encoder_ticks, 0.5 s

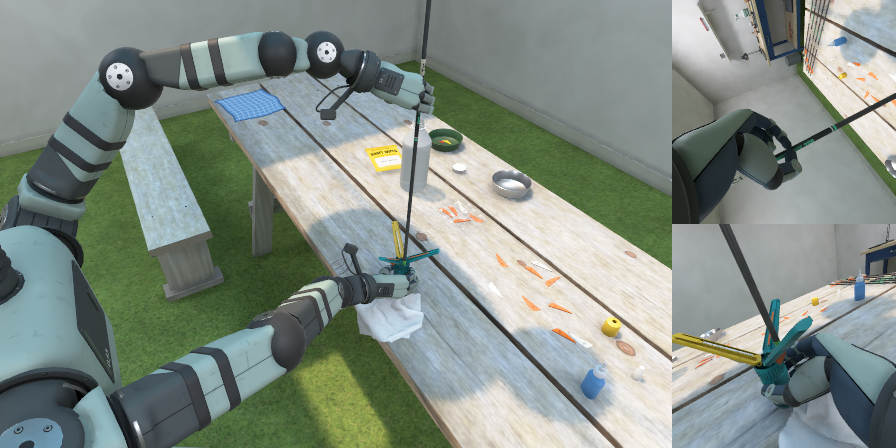R joints 79 -12 52 41 17 44 36, 717 74 811, 70 60 -39, 65 -76 0, 30, tips 12 16 105, 18 58 105, 3 59 105, -11 55 102. L joints 138 6 35 57 11 -21 -95, 728 70 1218, 80 23 -55, -31 95 -4, 0, tips 15 -26 91, 17 -42 91, 5 -37 57, -9 -35 50. Torso joints 672. Camera 264 -516 1571, 33 69 -64, 89 -46 -3
2943,1908,2636,2513,2246,2549,2461,30,12,16,105,18,58,105,3,59,105,-11,55,102,3621,2113,2451,2697,2178,1811,969,0,15,-26,91,17,-42,91,5,-37,57,-9,-35,50,672

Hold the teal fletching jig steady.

2941,1906,2634,2509,2245,2546,2460,16,11,29,102,18,52,104,3,56,104,-10,53,102,3622,2110,2450,2683,2178,1799,969,0,16,-30,89,17,-38,89,5,-37,56,-9,-35,50,672
